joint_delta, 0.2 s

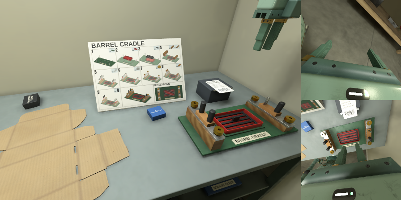R joints 150 43 -119 47 -130 149 -63, 563 -467 1139, 0 0 -100, 2 -100 0, 28. L joints 0 24 -46 32 78 -77 43, -113 357 384, -86 -8 -51, -27 91 31, 110. Torso joints 188. Base. Head -14 34. Camera 221 -23 1238, 80 -20 -56, -25 -97 0

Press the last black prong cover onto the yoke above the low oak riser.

R500499501502500500503500 L502498500494500501495500 B503511516
